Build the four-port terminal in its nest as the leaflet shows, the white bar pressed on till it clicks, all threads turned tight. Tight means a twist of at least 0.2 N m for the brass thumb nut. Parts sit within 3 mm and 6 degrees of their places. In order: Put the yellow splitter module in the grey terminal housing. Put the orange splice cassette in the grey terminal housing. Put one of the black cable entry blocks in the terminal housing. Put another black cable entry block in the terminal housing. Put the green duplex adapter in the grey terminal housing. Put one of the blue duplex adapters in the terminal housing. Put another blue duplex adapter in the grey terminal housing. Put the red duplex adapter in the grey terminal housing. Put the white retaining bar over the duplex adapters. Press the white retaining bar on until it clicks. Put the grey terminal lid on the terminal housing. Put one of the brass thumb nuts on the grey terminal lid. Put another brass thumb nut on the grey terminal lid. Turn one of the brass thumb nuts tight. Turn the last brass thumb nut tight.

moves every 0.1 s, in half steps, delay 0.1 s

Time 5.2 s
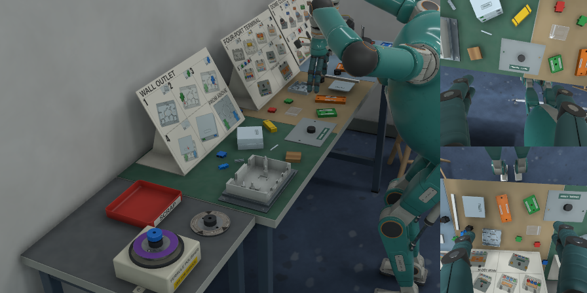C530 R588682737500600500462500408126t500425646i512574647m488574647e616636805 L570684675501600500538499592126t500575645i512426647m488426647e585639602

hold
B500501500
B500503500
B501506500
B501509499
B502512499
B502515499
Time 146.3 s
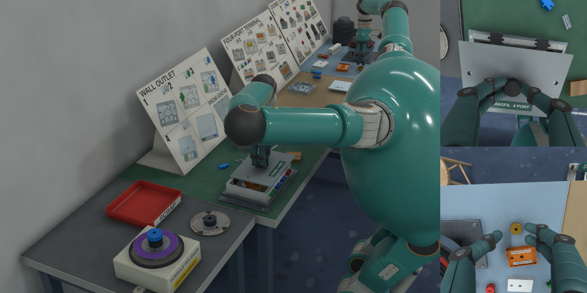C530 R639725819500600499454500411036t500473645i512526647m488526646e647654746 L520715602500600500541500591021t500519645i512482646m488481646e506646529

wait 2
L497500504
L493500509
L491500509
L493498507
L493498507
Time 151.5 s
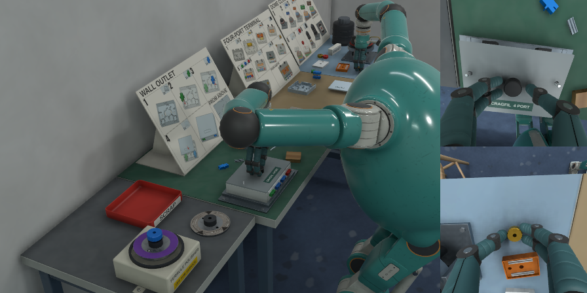C530 R637732819500600499454499411021t500481646i512518647m488520647e646657747 L517722605500600499541501591038t500529645i512474646m488474646e503649533

Rm500493499 Lt500499500
Rm500493499 Lt500498500
Rm500492499 Lt500497500
Rt500503499i500498500m500497499
Rt500507498i500496499m500494498
Rt500510496i500494498m500492497
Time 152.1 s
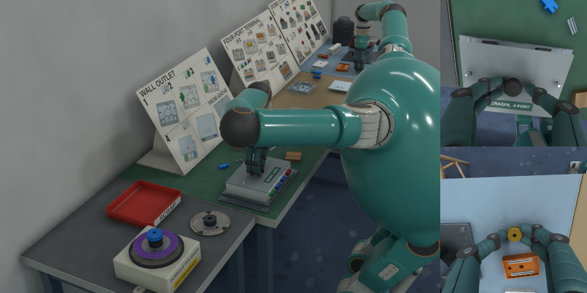C530 R637732819500600499454499411020t500481646i512518647m488518648e646657747 L517722605500600499541500591037t500528645i512474646m488474646e503649533

R500500502i500493498m500491497 L500498500
R500480502t500509497m500491497 L499482496
R500456500 L498462488
R500434498500498500500 L494454467
R495424493500494500500 L491458445
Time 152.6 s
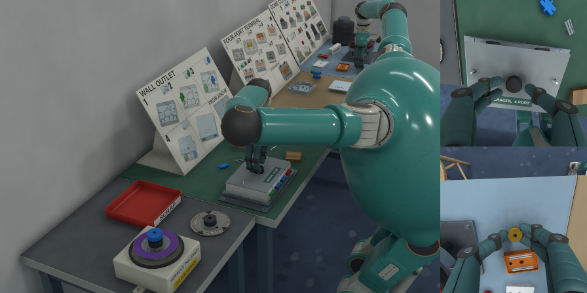C530 R637726819500600499454499411017t500483645i512517647m488517647e647654746 L517716603500600499541501591036t500527645i512474646m488474646e506646528

R482432468500488500500 L486468423
R466446440500482500500 L482478409
R456464421500476500500 L481482400
R445484404500474500500 L480480390
R438498393498474502500 L479480384
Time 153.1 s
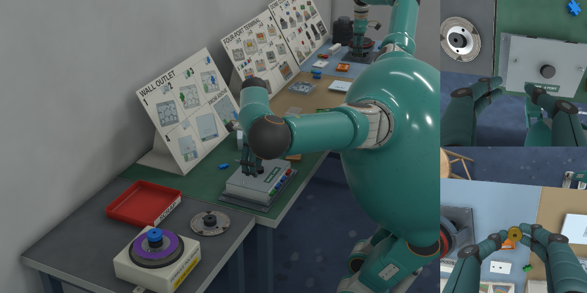C530 R629712805501600500469501405017t500483645i512517647m488517647e657636736 L512709579499600500541501591036t500527645i512474646m488474646e526644503

R433500386498472502500 L476478376500500500500
R431500382498470500500 L476478374e615502439
R430500380498468500500 L476478376e603508455
R430500380496470501500 L477480384e587508469
R433500382496470501500 L480482394500502498500
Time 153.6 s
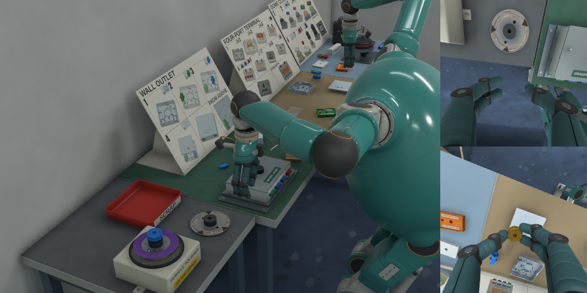C530 R613712776501600501494501400017t500483645i512517647m488517647e663627728 L506703549499600500541500591036t500527645i512474646m488474646e552644489

R431500382498470502500 L482484408
R431500382498470502500 L484486421498500500500
R431500382498470500500 L488490439
R431500382498470500500 L491494463
R433500382496470501500 L496498482
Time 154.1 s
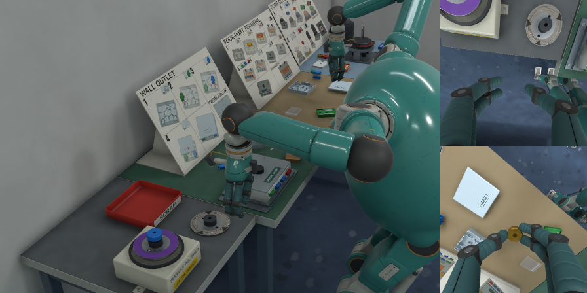C530 R592711740501600501525501403017t500483645i512517647m488517647e660628730 L501699523500600500542500591036t500527645i512474646m488474646e566644486

R433500382496470501500
R433500386498472500500
R436502389498474500500e389626581
R438502393498474502500e364610556
R436500389500472500500e336580529
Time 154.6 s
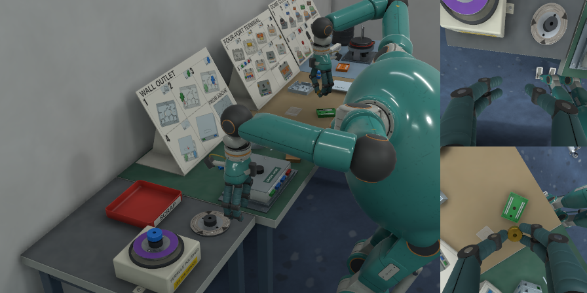C530 R576712712501600500548499412017t500483645i512517647m488517647e642650746 L501698522499600499542501591036t500527645i512474646m488474646e566644486

R433500384500470500500 L500500498e498506498
R432500380498470500500
R434502377498470498500
R432498380500470500500
R434500379500470500500e358492417
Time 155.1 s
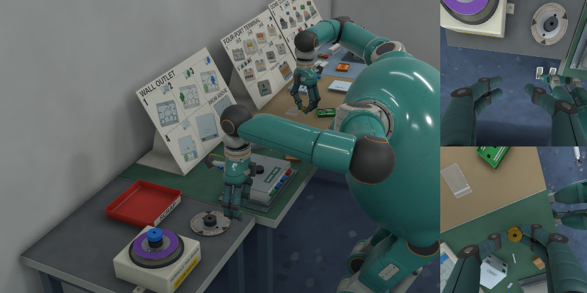C530 R558712681501600500570499428017t500483646i512517647m488517647e594668744 L501698522499600499542501591036t500527645i512474646m488474646e566645485

R434500379498470500500i500493497m500492498e380480410
R434500381498470502500e395490404
R434502381498468502500
R433500382498468502500
R433500382498470500500
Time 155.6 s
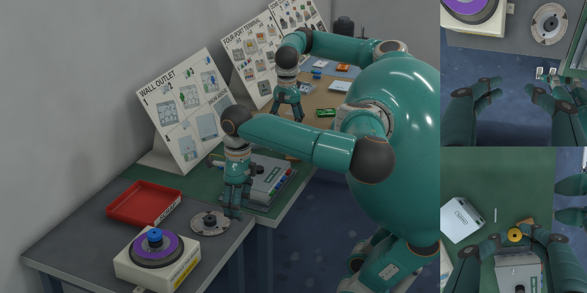C530 R540712648501600501587500451017t500483646i512517646m488517647e560666717 L501698522499600499542501591036t500527645i512474646m488474646e566645485

R433500382498470500500
R433500382498470502500
R433500382498470502500
R433500388498472502500
R436500395498472502500
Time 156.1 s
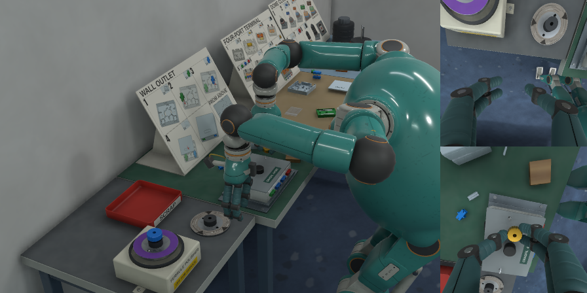C530 R520712612502600501598499481017t500483646i512517646m488517647e544664677 L501698522499600499542501591036t500527645i512474646m488474646e566645485

R443500404498474502500
R451500417498478502500
R459502435498484502500
R468508452496488502500
R478514469496490502500
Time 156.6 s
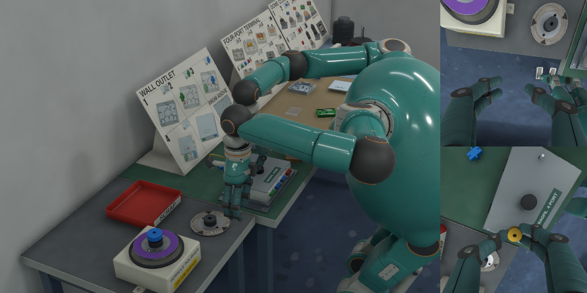C530 R508712591501600502600499499017t500483646i512517646m488517647e546662652 L501698522499600499542501591036t500527645i512474646m488474646e566645485

R486516482498494502500
R493514491
R498508496
R500504500
hold
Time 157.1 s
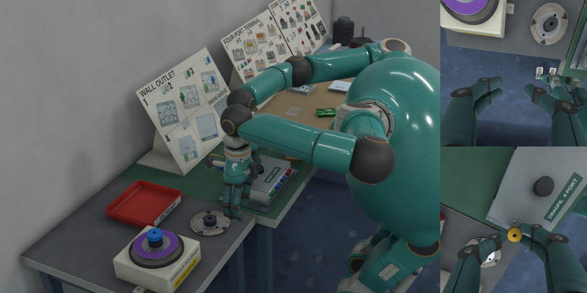C530 R504716585500600501600500504017t500483646i512517646m488517647e548664645 L501698522499600499542501591036t500527645i512474646m488474646e566645485

R498500500500498500500
hold
hold
R500500502
R501500506
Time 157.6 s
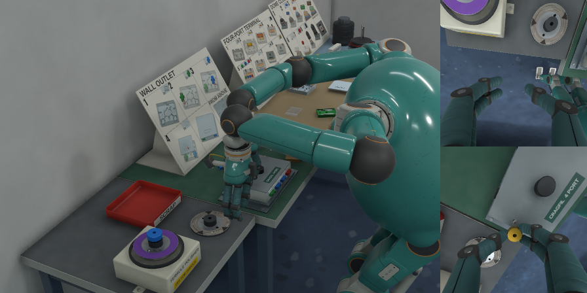C530 R504716585500600501600500505017t500483646i512517646m488517647e548664645 L501698522499600499542501591036t500527645i512474646m488474646e566645485

R501500510
R502500512e493494511
R500500512
R500500512
R501502510500500498500
